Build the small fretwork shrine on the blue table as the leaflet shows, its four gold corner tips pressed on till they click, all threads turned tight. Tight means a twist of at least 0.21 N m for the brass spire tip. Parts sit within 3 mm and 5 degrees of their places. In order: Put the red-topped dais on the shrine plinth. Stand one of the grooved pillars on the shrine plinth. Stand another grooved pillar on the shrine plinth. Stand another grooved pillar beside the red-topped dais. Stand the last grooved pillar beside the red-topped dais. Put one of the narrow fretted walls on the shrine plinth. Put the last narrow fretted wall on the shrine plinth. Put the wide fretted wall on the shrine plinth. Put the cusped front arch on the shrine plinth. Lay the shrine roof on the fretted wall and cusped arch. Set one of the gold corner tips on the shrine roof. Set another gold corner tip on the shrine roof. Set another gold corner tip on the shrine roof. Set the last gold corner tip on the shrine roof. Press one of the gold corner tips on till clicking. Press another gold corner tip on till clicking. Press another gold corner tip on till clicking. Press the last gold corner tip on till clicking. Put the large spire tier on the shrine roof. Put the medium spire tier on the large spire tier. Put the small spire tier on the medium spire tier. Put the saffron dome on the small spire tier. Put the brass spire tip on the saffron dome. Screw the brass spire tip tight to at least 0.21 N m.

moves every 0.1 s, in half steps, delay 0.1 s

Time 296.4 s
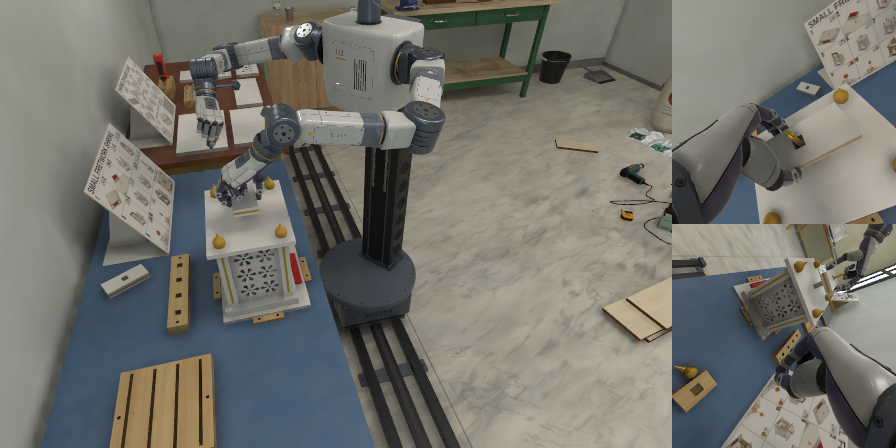C539 R399660548470594482552500415000t514541624i517553626m507544568r490541560l479541555e398629656 L442650458496599512597501525052t516488624i524420626m506420625r490457556l478459551e546614476

L500558500t500478496e504526502
L500540500
L500522500
hold
hold
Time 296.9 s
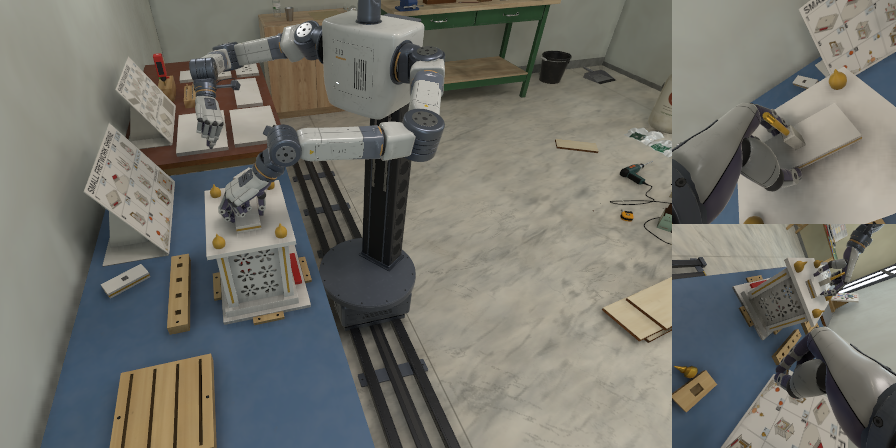C539 R399661548470594482552500415000t514541624i517553626m507544568r490541560l479541555e398629656 L442661458496599512597501525052t515488624i524420626m506420625r490457556l478459551e547619476

L500500500
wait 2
Rt501501499i500501500m500500501
Rt500489502i500515503m499499511
Rt500472503i501532503m498509536r500500502l500499501
Rt500456502i505542501m499537553r500498503l500500502
Rt501459499i505536497m500561545r500498504l500500502
Rt501472497i506522496m501555522l500500502
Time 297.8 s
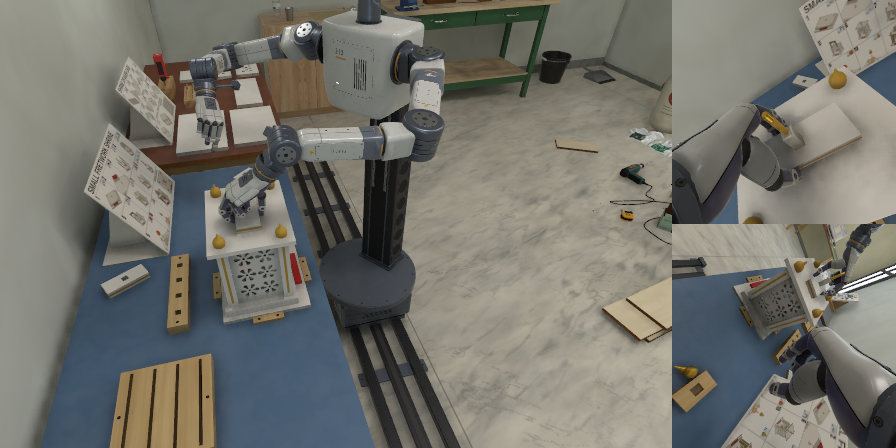C539 R399661548470594482552500415034t514517627i518582629m505550603r490541562l478540556e398629656 L442661458496599512597501525052t515488624i524420626m506420625r490457556l478459551e547619476

Rt500484496i503513496r500500502
Rt500492498m501511499l500500502
Rr500501501
Rt500499500i501504499l500500501
R500490500500504500500t500517502i500490500m500488500r500500501l501499501 Lt500488499i500505499m500506499
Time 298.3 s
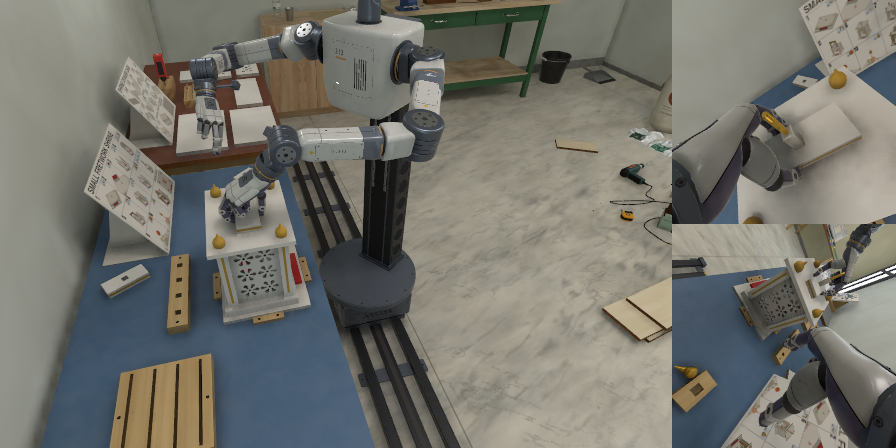C539 R399660548470594482552500415096t515487623i523603625m506606625r490540565l478540558e398629656 L442661458496599512597501525052t515488624i524420626m506420625r490457556l478459551e547619476

R500474500502512499500m500488500 Lt501500500i500501500m500501500
R497452502501522497500t500514501i500488500m500489500 Lt500502500i500498500m500498500
R495432503502532496500t500506500i500497500m500495500 Lt500504500i500496500m500496500
R491422508503538493500t500502500i500498500m500495500 L500494500t500509500i500489500m500489500r500501502l500501501
R487424513503540493500t500508499i500489500m500487500 L502482499t500510500i500489500m500489500r500503503l501503503
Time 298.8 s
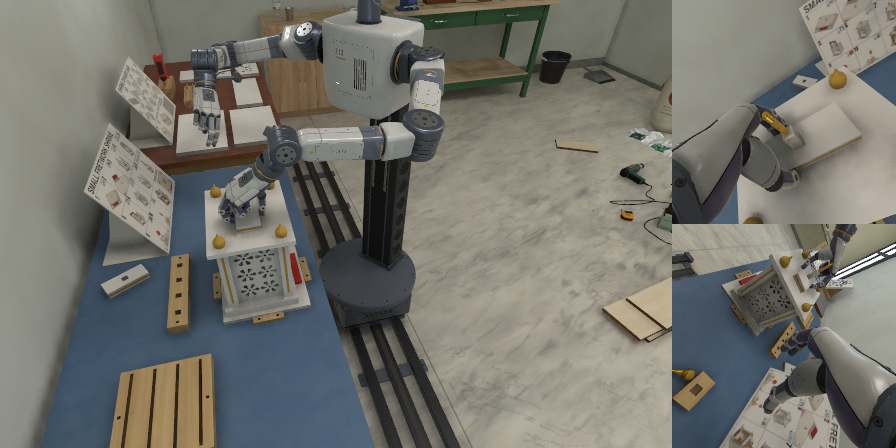C539 R399652548470594487540500408074t515503626i524591625m506593625r490540566l479539559e397626654 L442661458496599512597501525057t515491624i524418626m506418625r490457556l478459551e547619476

R481432518501540494500t500499498i500498500m500498500 L501460497t500506500i500493500m500493500r500502506l501502505
R476436521501540494500i500501500 L501438497t500501500r500501504
R473442528501540494500 L502414499497496499500r500500503
R468448532501540494500 L500398500497494499500r500500502l500499503e496446498
R464454537501540494500 L503390501497494499500r500500502e493438500
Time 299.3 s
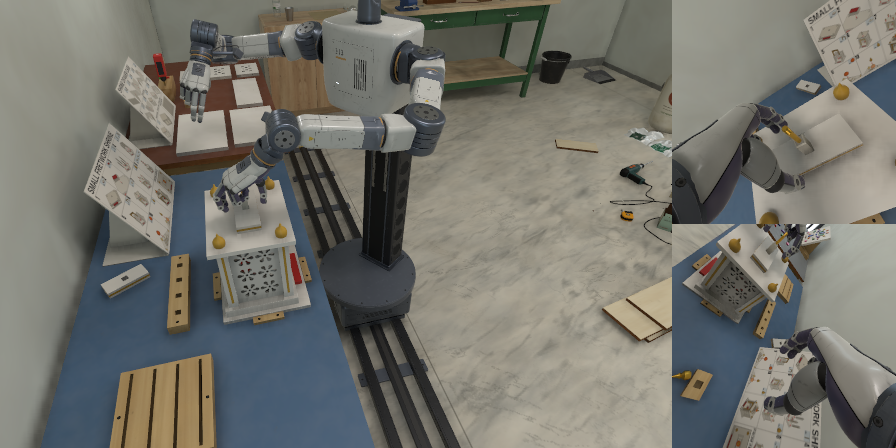C539 R394635553472596498506500400070t515505625i523589626m506590625r490540566l479539559e396621653 L442649458496599511597501526075t515498624i524408626m506408625r490460562l479461556e547614476

R461460542500540493500 L507388500496494498500r500500502l500500503
R456466545498540494500 L528402498496492498500r500500502
R452472550499540496500 L560428495496490498500r500500502
R448478555499540496500 L590464494496490498500r500500502
R446482559499540496500 L605498491497490499500
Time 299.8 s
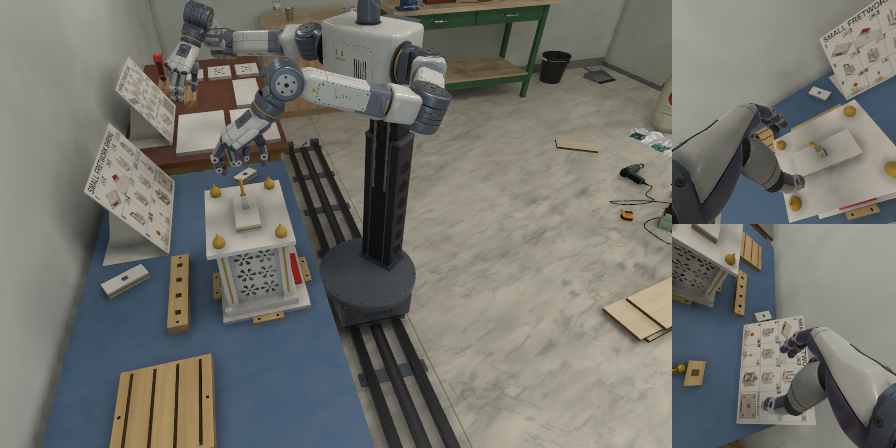C539 R384625565479598506471500404070t515504625i523590626m506590625r490540566l479539559e396617657 L448625457497600508595500533075t515498624i524408626m506408625r490460565l478461559e550601475

R450488554499536496500 L611522492499492498500e609510496
R457492547498528497500e513484533 L608532491499492498500
R470496530499518498500 L606532492498494497500
R486498515 L606534492498494497500
R498500504500502500500 L606534492499494498500
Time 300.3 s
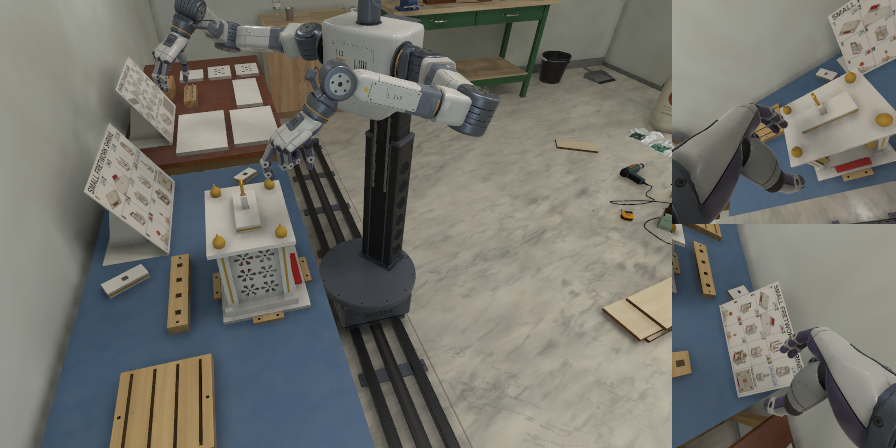C539 R372622577485598510446500416070t515504625i523590626m506590625r490540566l479539559e399613665 L475628455497600505592501540075t515498624i524408626m506408625r490460566l478461559e577604475

R502500499 L605534491499492498500
L608532491498492497500
L608532494496492498500
L608532494496492498500
L608532491499494498500
